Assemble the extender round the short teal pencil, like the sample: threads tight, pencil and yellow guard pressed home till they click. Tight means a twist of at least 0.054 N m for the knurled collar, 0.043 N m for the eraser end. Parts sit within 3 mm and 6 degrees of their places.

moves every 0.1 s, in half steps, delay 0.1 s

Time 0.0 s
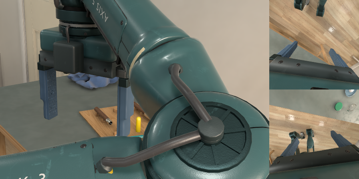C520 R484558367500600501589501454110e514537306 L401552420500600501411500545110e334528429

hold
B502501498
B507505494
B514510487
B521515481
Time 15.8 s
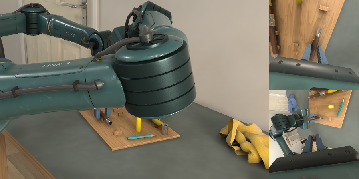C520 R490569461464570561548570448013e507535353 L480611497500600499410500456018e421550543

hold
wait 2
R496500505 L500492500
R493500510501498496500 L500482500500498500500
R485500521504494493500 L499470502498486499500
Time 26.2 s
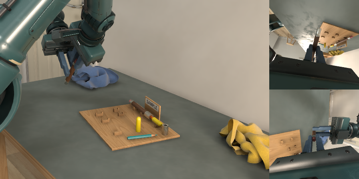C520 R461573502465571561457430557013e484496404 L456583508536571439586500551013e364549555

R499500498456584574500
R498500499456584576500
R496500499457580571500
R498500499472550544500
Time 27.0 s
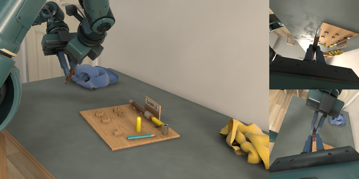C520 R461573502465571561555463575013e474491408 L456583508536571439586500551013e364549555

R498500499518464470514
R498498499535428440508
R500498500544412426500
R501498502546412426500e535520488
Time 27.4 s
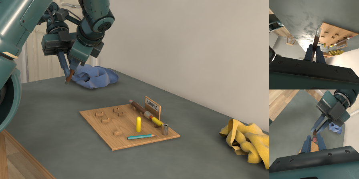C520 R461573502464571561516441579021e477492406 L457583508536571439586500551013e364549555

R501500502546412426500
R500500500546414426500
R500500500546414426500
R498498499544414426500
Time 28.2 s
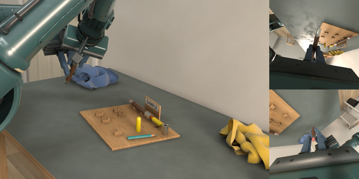C520 R460573502464570561407476473021e491502401 L457583508536571439586500551013e364549555

R498500499543414427500
R498502499543414427500e527534494
R500502500544414426500
R501500498544414426500
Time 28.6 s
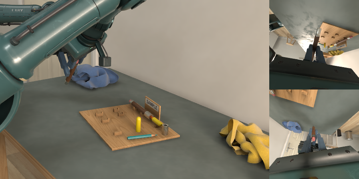C520 R460573502464570561444537425021e498509400 L457583508536571439586500551013e364549555

R501500498544414426500
R501502498544414426500
R500502500544412426500
R502502501543412427500e521544500
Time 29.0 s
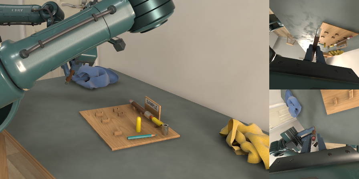C520 R460573501464570561524570433021e504518398 L457583508536571439586500551013e364549555

R502502501543414427500
R500500500538426436487
R500500500509484486500
R500500500478546539500
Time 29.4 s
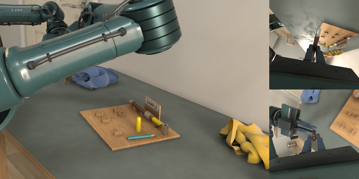C520 R460573501463570561580557481014e508527398 L457583508536571439586500551013e364549555

R498498499460580569500e484458499
R498498499456586574500
R498498501454586574500
R498500501454588576500
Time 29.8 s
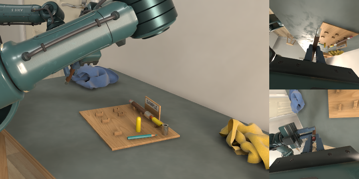C520 R460573502463570561523571433013e505521398 L457583508536571439586500551013e364549555

R499498502456588576500e472454504
R500500500456586574500
R500498500456586574500
R500500500454586574500
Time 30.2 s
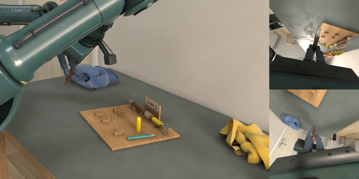C520 R460573502464570562443536426013e500512399 L456583508536571439586500551013e364549555

R500500500454586574500
R500500500454586574500
R498500499454586574500
R498500499456586574500
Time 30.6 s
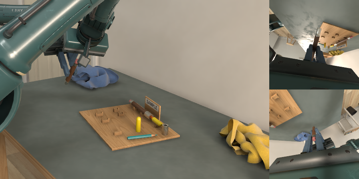C520 R461573502465570562407475475013e493504401 L456583508536571439586500551013e364549555

R498500499456584574500e465470512
R499502498456584574500
R498500499454584574500
R497500497454584576500
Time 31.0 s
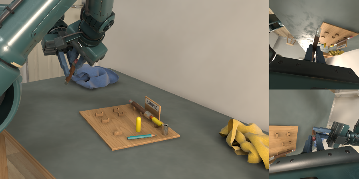C520 R461573502465570562439433542013e486498403 L456583508536571439586500551013e364549555

R496500499456586576500
R497502497456586574500
R497500497454584574500
R494500498457578571500
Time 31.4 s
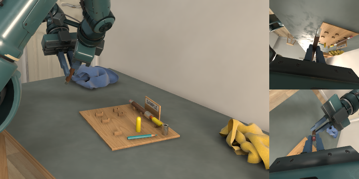C520 R461573502465571562518441578013e479493406 L456583508536571439586500550013e364549555

R496500499473550546500
R496500499490518518500
hold
hold
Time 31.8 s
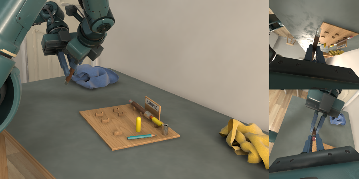C520 R461574502465571561555463575013e474491408 L456583508536571439586500551013e364550555

R496498499518462470515
R498498501535428440508
R499498502544412426500
R499498502546412426500
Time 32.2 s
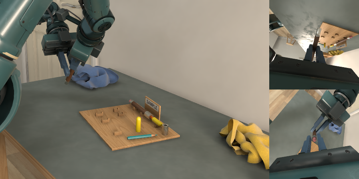C520 R461573502465571561516441579021e477492406 L457583508536571439586500551013e364550555

R499498502546412426500
R500500500546412426500
R500498500544414426500
R498500499544414426500
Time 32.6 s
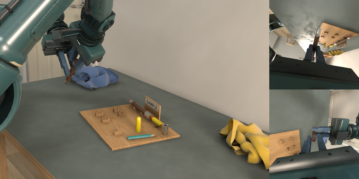C520 R461573502464571561438433541021e486497404 L457583508536571439586500551013e364549555

R498500501544414426500e526522491
R498500499546414426500
R498500499545414428500
R498500499543414427500
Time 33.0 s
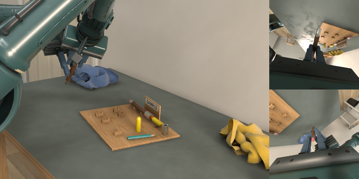C520 R460573502464570562407476473021e491502401 L457583508536571439586500551013e364550555

R500500500544414426500
R499500498544414426500e528532492
R499502498544414426500
R501502498544414426500
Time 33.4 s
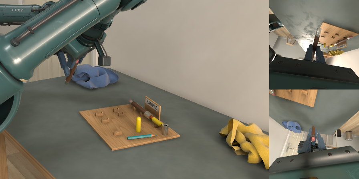C520 R460573502464570561445537425021e498510400 L457583508536571439586500551013e364550555

R501502498543414427500e528544496
R501502498543414427500
R500502500544412426500
R502502501544412426500
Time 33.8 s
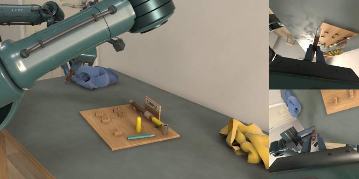C520 R460573502464570561524570433021e504518399 L457583508536571439586500551013e364549555

R502502499544414426500e518542497
R502502499538426436487
R500500500509482486500e499502502
R499498502477546541500
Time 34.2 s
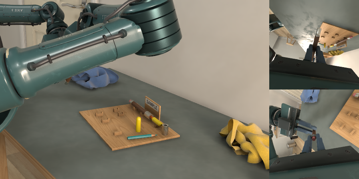C520 R460574501463570561580557482014e508528398 L457583508536571439586500551013e364549555

R498498501460580569500
R496498501456588574500
R498498501454588574500e476452503
R498498501454586576500
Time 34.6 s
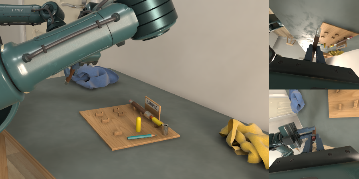C520 R460573502464570561522570433013e505521398 L457583508536571439586500551013e364549555

R499500502456586576500e474456504
R500500500456586574500
R498500499456586574500
R500500500454586574500
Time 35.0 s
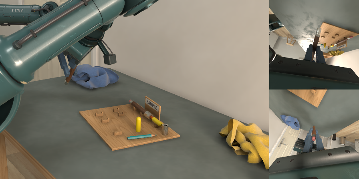C520 R460573502464570562443536426013e499512399 L456583508536571439586500551013e364550555

R500500500454586574500
R500500500454586574500
R498502499454586574500
R498502499454584574500
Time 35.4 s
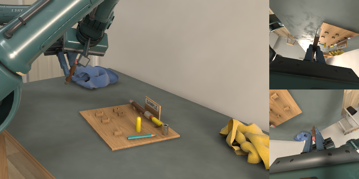C520 R461573503465570562406475475013e493504401 L456583508536571439586500550013e364550555

R498502499456584574500
R498502499456586576500
R497502497454586576500e464470514
R497500497454584576500
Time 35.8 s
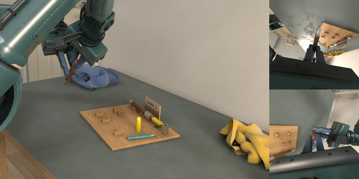C520 R461573503465570562440433543013e487499403 L456583508536571439586500550013e364550555

R495502496456584574500
R494502498456584574500
R494502498456584576500
R494500498456584576500
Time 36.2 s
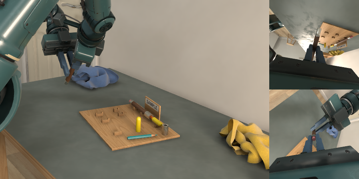C520 R461574502465571561517441578013e480494406 L456583508536571439586500550013e364549555

R494500498454584576500
R494500498454586576500e467486513
R494500498454586576500e486496504
R497502497457580571500e498500499
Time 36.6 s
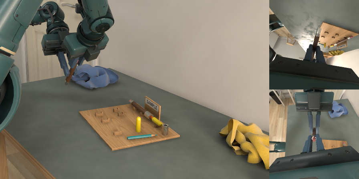C520 R461574502465571561582493556014e472490409 L456583508535571439586500550013e364549555

R497500497473550546500
R496500499490518518500
hold
hold
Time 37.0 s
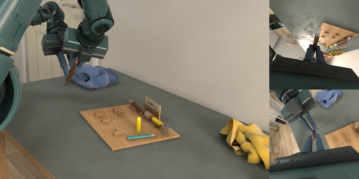C520 R461574502464571561593524527013e472490409 L456583508535571439586500550013e364549555

R496500499518462470515
R498500499535428440508
R501500502543412427500
R503498503546412426500
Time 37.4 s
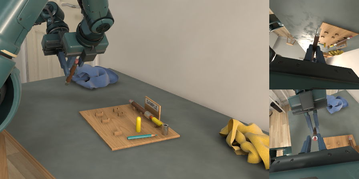C520 R460574502464571561582492557021e475491407 L457583508536571439586500551013e364549555

R501498502546412426500
R500500500538426436485
R500500500509484486500
R499502498475548540500
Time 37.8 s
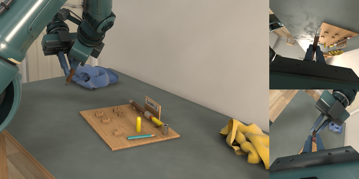C520 R461574502464571561526445580014e483496405 L457583508536571439586500551013e364549555

R498500499458580569500
R498500499456586574500
R498500499456588574500
R497502497457582571500
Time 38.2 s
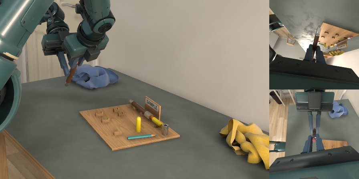C520 R461574502464571561582493557013e478493407 L456583508535571439586500550013e364549555

R496500499471550546500
R496500499488518519500
hold
hold
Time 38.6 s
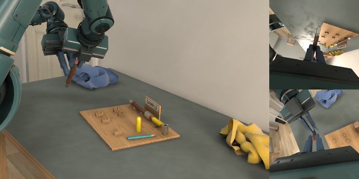C520 R461574502465571561593524527013e472490409 L456583508535571439586501550012e364549555

R496500499520462470515
R496500499537426440508
R500500500544410426500
R503498503544412426500
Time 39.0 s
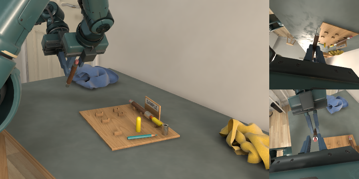C520 R460574502464571561582492557021e476492407 L457583508536571439586500551012e364549555

R501498502546414426500
R501498502540426437479
R500500500509484486500
R500500500476546539500
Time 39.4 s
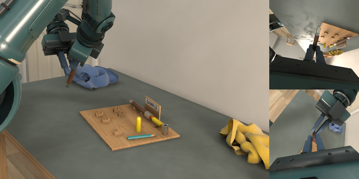C520 R460574502464571561527445579014e483496404 L457583508536571439586500551012e364549555

R500500500459580567500
R500500500456588574500
R498500499456588576500
R498500499457582571500
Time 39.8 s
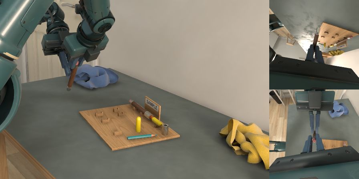C520 R461574502464571561582493556014e478493407 L456583508535571439586500550000e364549555

R498500499474550544500
R500500500501496498500 L500500500
R500500500511480485500
hold
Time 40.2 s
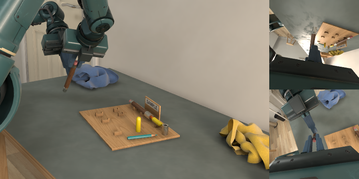C520 R460574502463571560591516537013e473490409 L456583508536571439586500551000e364549555

hold
hold
L500500500500500500534
hold
hold
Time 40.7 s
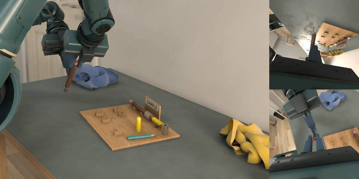C520 R460574502464571561591515538013e474491408 L457583508536571439586500551000e364549555

hold
hold
hold
hold
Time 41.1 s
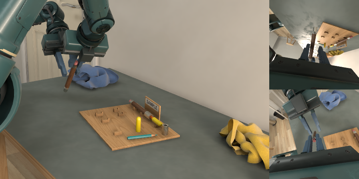C520 R460574502463571561591515538013e474491408 L457583508536571439586500551033e364549555

L501502498498500499500
L501504496494500498500
L500506492490498497500
L502508488487498496500
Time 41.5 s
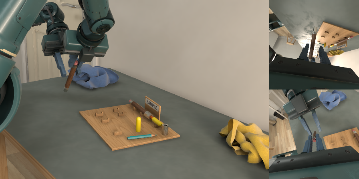C520 R460574502463571561591515538013e474491408 L457584507536569438586500551034e364550555

L502510486483498493500
L502512486483496493500
L502508488487496496500
L500506492490498497500
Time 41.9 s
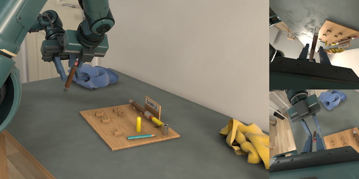C520 R460574502463571561591515538013e474491408 L457586505540561432585502552034e361552554

L499504496
hold
L500500500498500499500
L500500500498500499466
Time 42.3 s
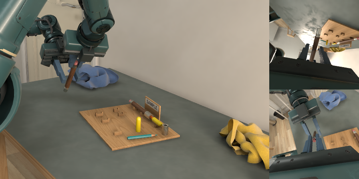C520 R460574502463571561591515538013e474491408 L457586503542557429585504553034e361553554

hold
hold
hold
R500500500
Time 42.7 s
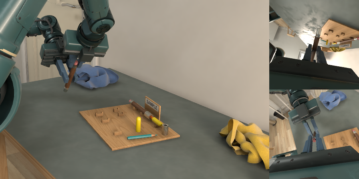C520 R460574502463571561591515538013e474491408 L457586503542557429585504553014e361553554

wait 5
L500498500
hold
hold
R500500500497506503500
R500500500494512505500
